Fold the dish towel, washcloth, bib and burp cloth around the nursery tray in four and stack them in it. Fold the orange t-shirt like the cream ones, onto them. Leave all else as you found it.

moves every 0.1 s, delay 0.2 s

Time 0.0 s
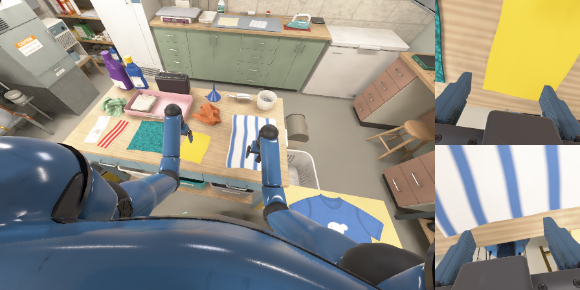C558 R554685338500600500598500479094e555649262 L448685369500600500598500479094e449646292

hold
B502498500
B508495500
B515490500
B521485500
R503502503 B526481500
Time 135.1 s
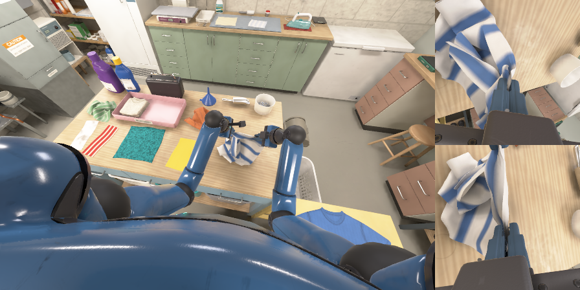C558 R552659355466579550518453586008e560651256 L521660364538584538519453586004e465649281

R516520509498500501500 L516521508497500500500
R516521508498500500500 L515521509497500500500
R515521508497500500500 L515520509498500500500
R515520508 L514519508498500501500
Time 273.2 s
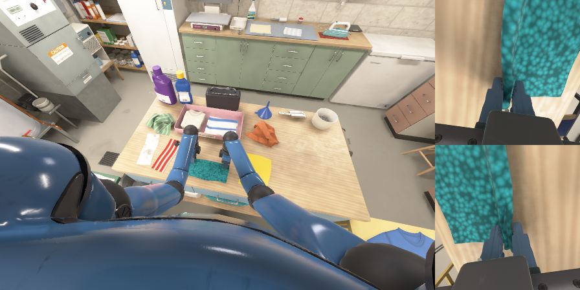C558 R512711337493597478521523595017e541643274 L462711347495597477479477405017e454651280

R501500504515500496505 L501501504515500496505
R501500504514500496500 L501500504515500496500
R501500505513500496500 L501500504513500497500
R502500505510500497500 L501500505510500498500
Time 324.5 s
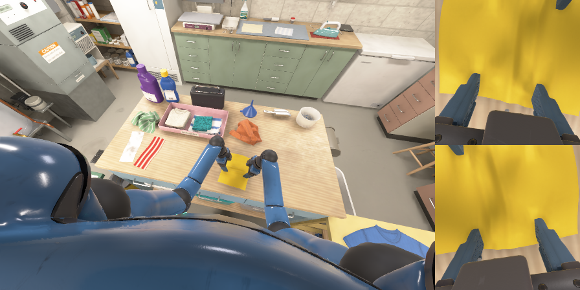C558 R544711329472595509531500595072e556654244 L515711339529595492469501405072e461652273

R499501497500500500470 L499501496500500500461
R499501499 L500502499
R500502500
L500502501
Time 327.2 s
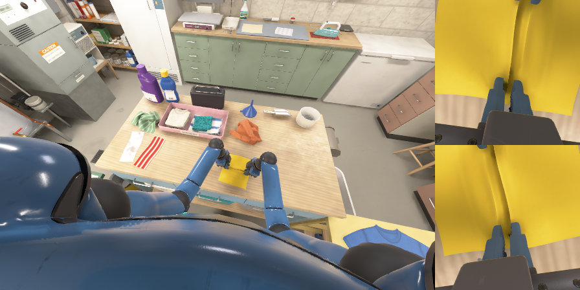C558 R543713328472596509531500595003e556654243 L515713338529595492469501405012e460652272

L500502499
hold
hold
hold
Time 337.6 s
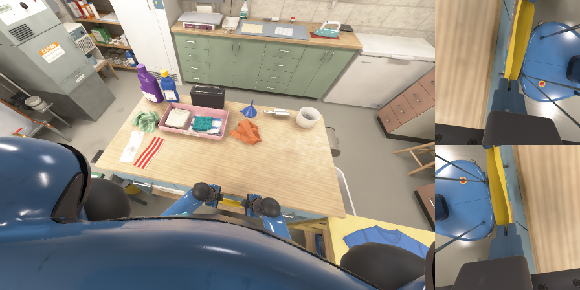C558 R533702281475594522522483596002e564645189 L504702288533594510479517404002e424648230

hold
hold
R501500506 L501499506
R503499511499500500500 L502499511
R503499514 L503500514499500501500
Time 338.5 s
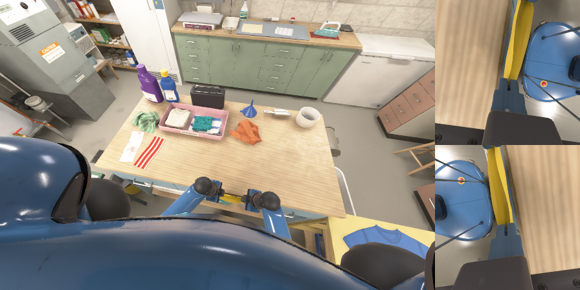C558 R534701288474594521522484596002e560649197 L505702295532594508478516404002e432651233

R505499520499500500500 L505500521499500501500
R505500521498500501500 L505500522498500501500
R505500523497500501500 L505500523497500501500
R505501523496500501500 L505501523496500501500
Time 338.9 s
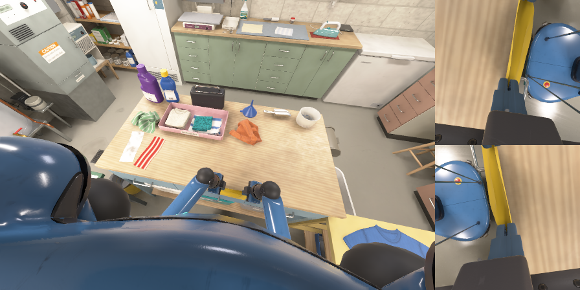C558 R537701298474595518522488597002e557652208 L508702306532595506478513403002e440654240

R506503523495500501500 L506503523495500501500
R506505523495500501500 L505505522495500501500
R505506522495500501500 L505505522495500502500
R504506521494500501500 L505506521494500502500
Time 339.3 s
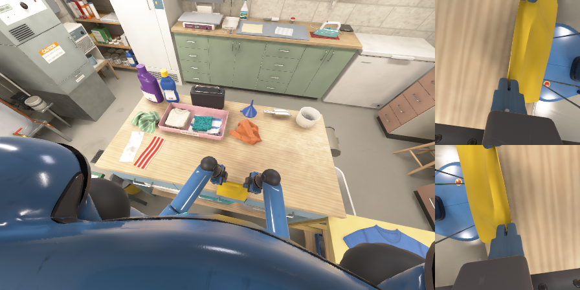C558 R539702307472595512522494597002e555655222 L510703314531595499478507403002e448655250

R505507520493500501500 L505506520493499502500
R505507519492500501500 L504507519492499502500
R504507518492500502500 L504507518492500502500
R504507517492500502500 L503507517493500502500
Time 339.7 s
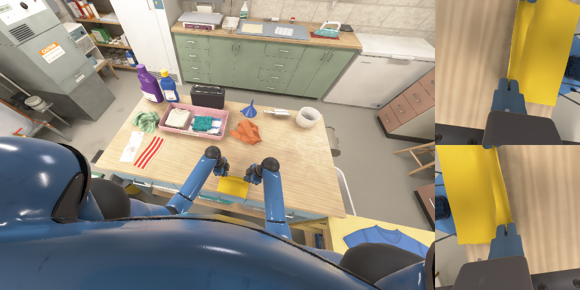C558 R541706317470595503522504597002e556655237 L512706324528595490478496402002e456654263

R504507515492500501500 L503507516493500501500
R503507514493500501500 L503507514493500501500
R503507513494500501500 L503506513494500502500
R503506511495500501500 L503506511495500502500
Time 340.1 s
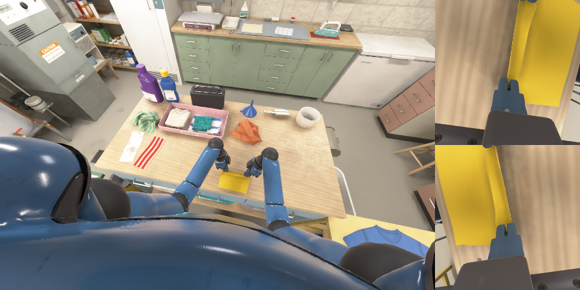C558 R543709324468594491522517596002e557653251 L513709331526594478478484404002e461652274

R502505509496500501500 L502505509496500501500
L501503505
R500500501 L500500501499500500500
R500499499500500500500
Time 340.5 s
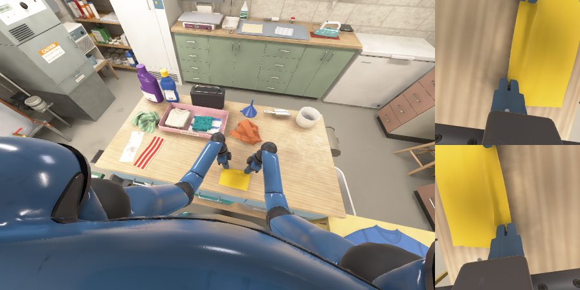C558 R544712328466593484521524595002e557650258 L515712336524593472479476405002e465649281

hold
hold
hold
R501501500
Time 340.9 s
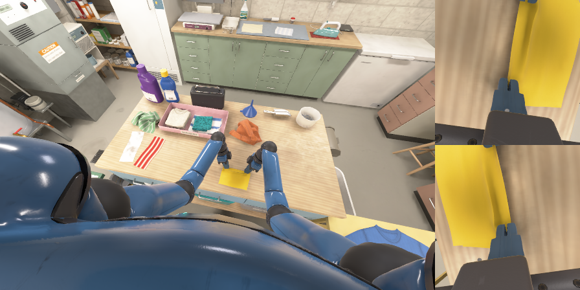C558 R544712329466593484521524595002e558650259 L515712336524593471479476405002e465649282

hold
hold
hold
R500500500500500500514 L500500500500500500514
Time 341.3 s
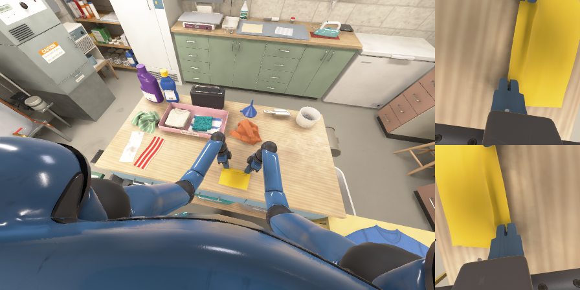C558 R544712329466593484521524595002e558650259 L515712336524593471479476405002e465649282

hold
L500500500
hold
hold
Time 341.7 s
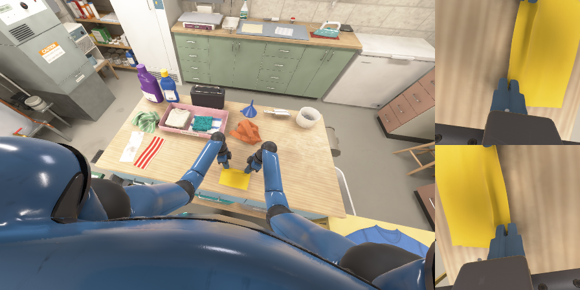C558 R544712329466593484521524595016e558650259 L515712336524593471479476405016e465649282

hold
R500500501502500500507 L500500501502500500507
R501501503506500499500 L501501503506500499500
R501502504508500498507 L501502504509500498507
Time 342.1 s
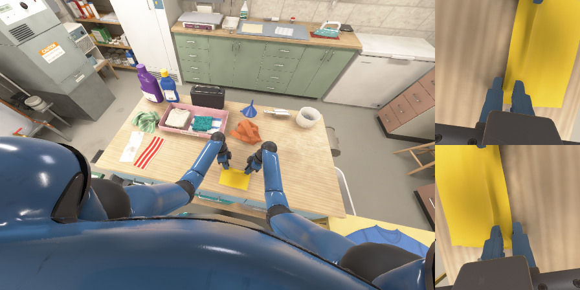C558 R544712329466593485521523595023e558651258 L515712336524593472479477405023e465649281

R501502505509500498500 L501502505510500497500
R501501505509500498500 L501501506508500498500
R501500505506500498500 L501500505505500499500
R502500507505500499500 L502500506505500499500
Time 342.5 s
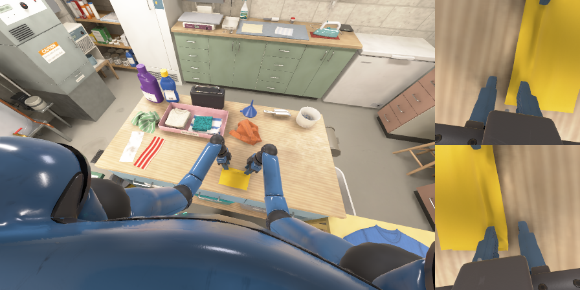C558 R545713332469595498522509597030e557652254 L515713339527595485478491403030e463651277

R502499509505500499500 L502500508505500499500
R502498509505501499500 L502499509506500499500
R502498509506500499500 L502498509506500498500
R502499508507500498500 L502498508506500498500
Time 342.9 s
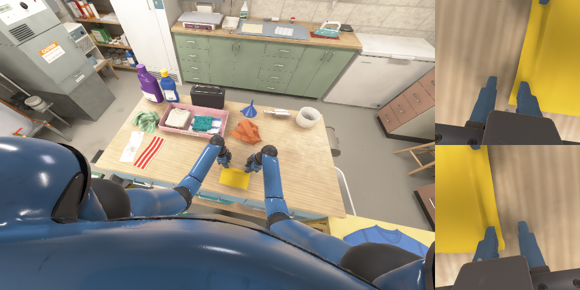C558 R545712334470595504522502597030e557652252 L516713342529596492478499402030e462651275

R502499508506500498500 L502498508506500499500
R502498507505500499500 L502499507505500499500
R502499507505500499500 L501499507505500499500
R501497505 L501496506
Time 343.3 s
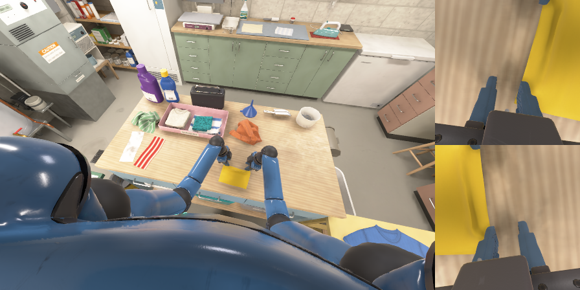C558 R546712338473595513522493597030e557653251 L517712346531595500478507403030e462652275

R500491503 L501491504
R500486503 L501486503
R501483503 L500483503
R501483503 L500483503
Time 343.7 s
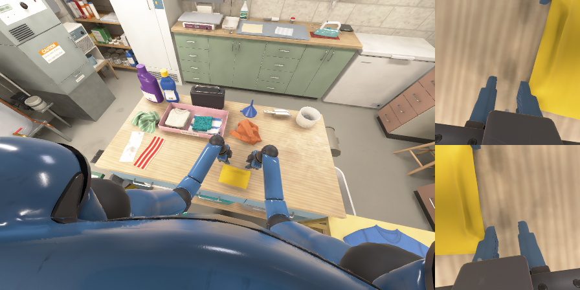C558 R546708340473595515522490597030e557653251 L517709347531595503478510403030e462652275

R501485503 L501485502
R500489502 L501489501
R500495501
hold
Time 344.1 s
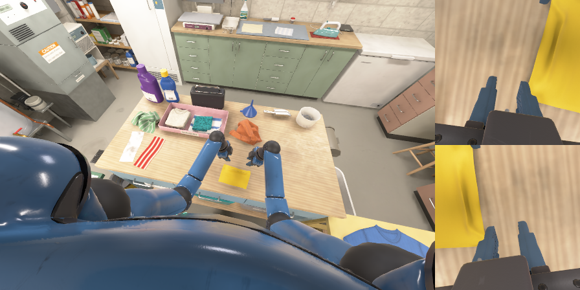C558 R547702341473595516522490597030e557652253 L517702349531595503478510403030e462651276

hold
hold
R504496499501502499500 L500498499500497499500
R508491498502504498503 L501495497500493499500
R509488496503504497500 L501494495499491499500
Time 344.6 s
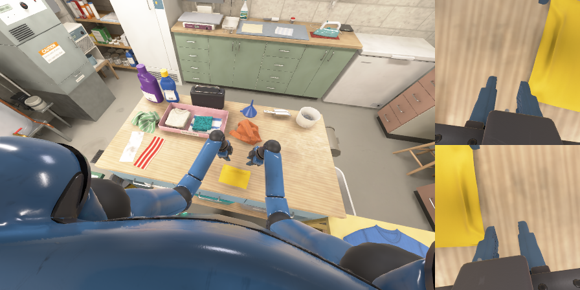C558 R547702341473595516522490597030e557652252 L517702349531595503479510403030e462651276

R510487496503504496505 L502494494499490498500
R512487496503505496500 L503494494499489498500
R513486497503506496506 L502495493498488498500
R513485497503506495500 L502495493498487498500
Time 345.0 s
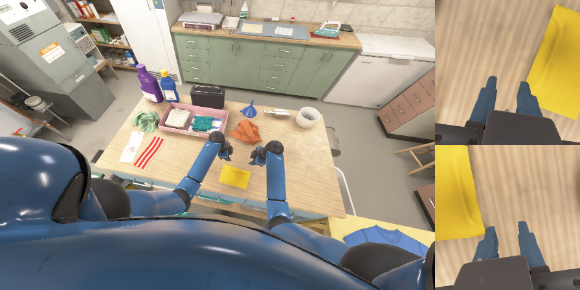C558 R552696340480595522529484594035e557653248 L518699346533594507496509401030e461652272

R513485496503506495503 L503495493498487498500
R512485496503507495500 L503496492498486498500
R512485496504507495500 L503496492498485498500
R512486496504507495500 L503497492498485498500
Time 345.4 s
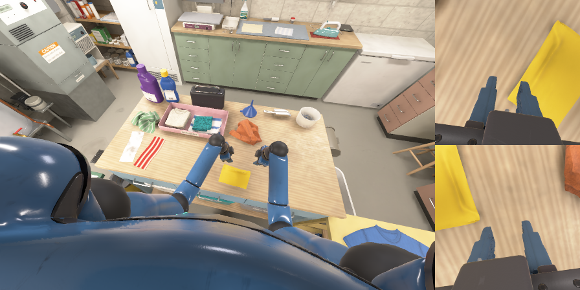C558 R558689338490595529537477590039e557654245 L520697343534593511517506402030e459653268

R511486497503506496503 L504497491498485498503
R510487497502505498500 L504498491498484498500
R509487496501505499500 L504500491498484498500
R509487496501505500500 L504500490499484498500
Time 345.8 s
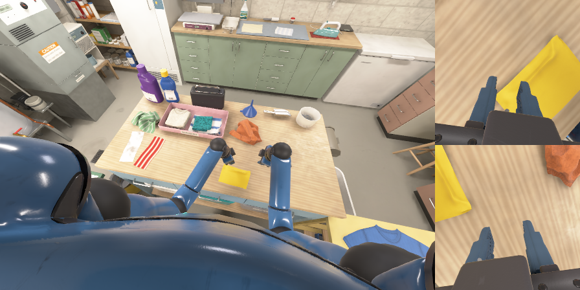C558 R563683337498594534543471585042e557654242 L521696340533593516537503407030e458654264

R509488497501504500500 L504500489501484498500
R508489496501504499500 L505502488501483499500
R508488496502504499504 L506504488501483499500
R508489496501504500500 L506504488501484499500
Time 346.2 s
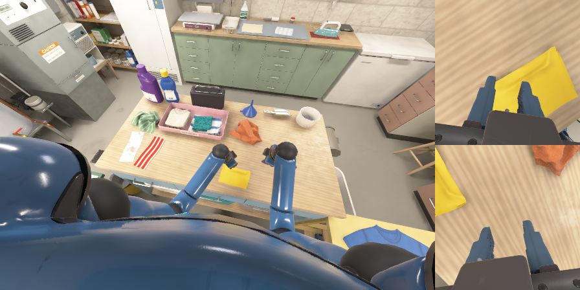C558 R567677335501593536549469581042e557654242 L523697334530592525562501422033e455655259

R507490497501505500505 L506505487501485499500
R506490498501504499500 L506507488501485498500
R505491498501504499500 L505508490501485498500
R505492498501504500500 L503509491501485499500
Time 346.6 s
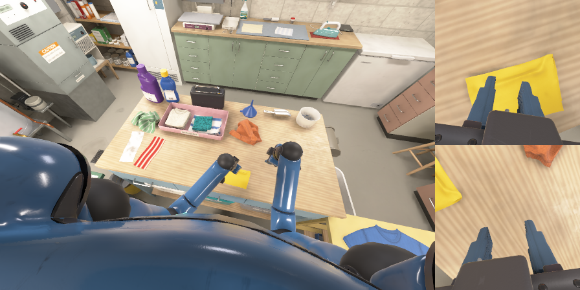C558 R570673334504593537554467577047e557654241 L526699330525591532577501437033e453655255

R505493497501504500500 L503509492501486499500
R504493498501503500500 L502510495501487499500
R503494498501503500503 L501510497501488499500
R502495499501503500500 L501511498500490500500
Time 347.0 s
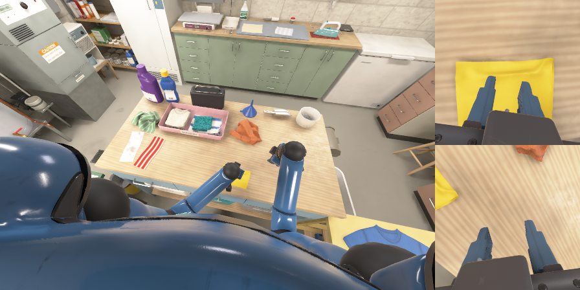C558 R572670333506592538558466574047e557654241 L527703326519590539590500456033e453655255

R502497499501503499500 L500513499500493500500
R502497499501502499500 L499518500
R501497499501502500500 L499520500
L500513499
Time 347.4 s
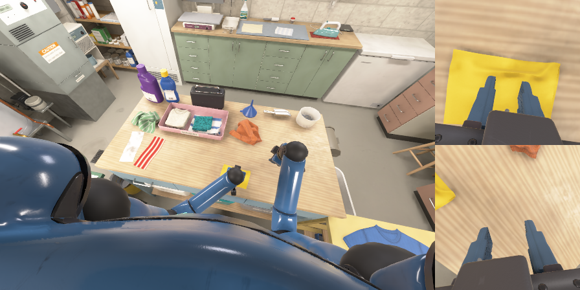C558 R573668332509591540561464570050e557654241 L527710325514590542595500468033e453655255

hold
L500501499500500500497
L500501500500500500496
L500501500500500500509
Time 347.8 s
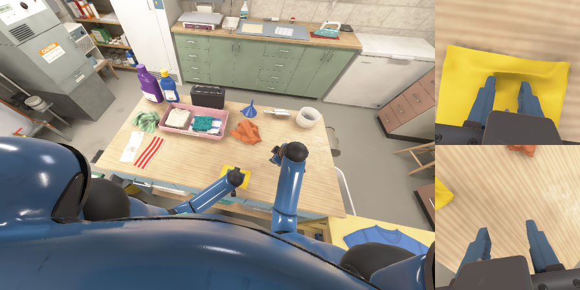C558 R573667332509591540562464569050e557654241 L528713325514590542595500468033e454655255

hold
hold
L499502500
L499503500499500500490
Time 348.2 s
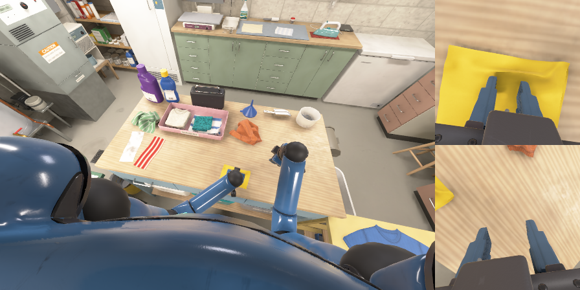C558 R573667332509591540562464569050e557654241 L528713325514589542595500468032e454655255

hold
hold
hold
hold
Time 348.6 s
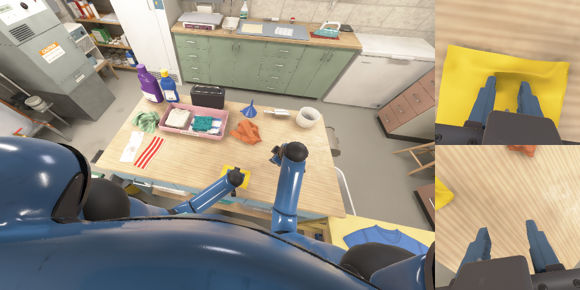C558 R573667332509591540562464569050e557654241 L528713325514590542595500468022e454655255

L500503500500500500497
hold
hold
L500503500499500500492
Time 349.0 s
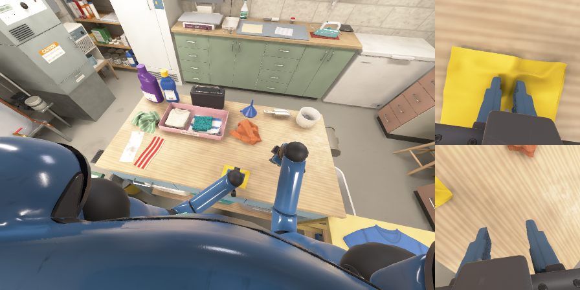C558 R573667332509591540562464569050e557654241 L528713326514589542595500469019e454655255

hold
hold
hold
L499503500500500500494
L499503500500500500494
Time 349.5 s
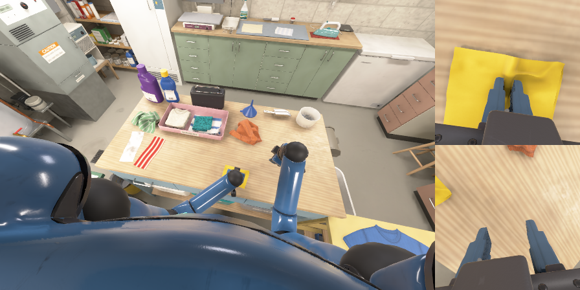C558 R573667332509591540562464569050e557654241 L528713325514590542595500469012e454655255

hold
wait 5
L499499500
L499496500
L500492500
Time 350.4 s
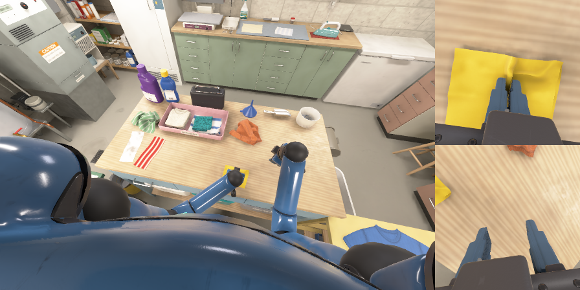C558 R573667332509591540562464569050e557654241 L528713325514590542595499469007e454655255

L500489499
L500488499
L500487500
L500486500
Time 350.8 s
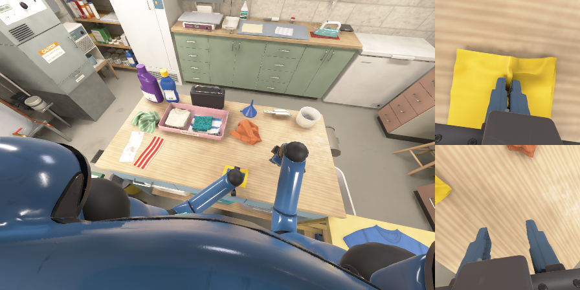C558 R573667332509591540562464569050e557654241 L527709325514590542595499469007e453655255

L500486501
L500486501
L500485501500499500500
L500485502
